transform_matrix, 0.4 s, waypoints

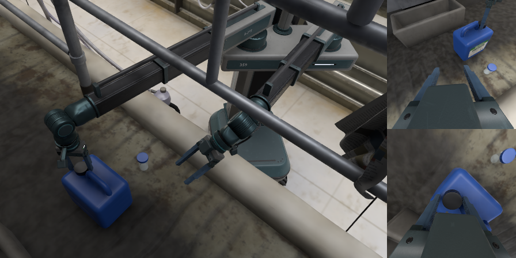R 585 -841 189, 1 1 -100, 11 99 1, 57. L 662 -492 271, 25 -71 -66, -94 -34 1, 62. Camera 1135 -541 1102, -61 9 -79, 7 100 6
right matrix: -0.993 0.114 0.009 0.585 0.114 0.993 0.006 -0.841 -0.008 0.007 -1.000 0.189; gripper: 0.057
left matrix: 0.228 -0.942 0.247 0.662 -0.619 -0.336 -0.710 -0.492 0.751 0.009 -0.660 0.271; gripper: 0.062

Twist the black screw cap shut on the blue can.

right matrix: -0.993 -0.120 0.007 0.586 -0.120 0.993 0.005 -0.841 -0.007 0.004 -1.000 0.189
left matrix: 0.228 -0.942 0.247 0.663 -0.620 -0.336 -0.709 -0.491 0.751 0.008 -0.661 0.271
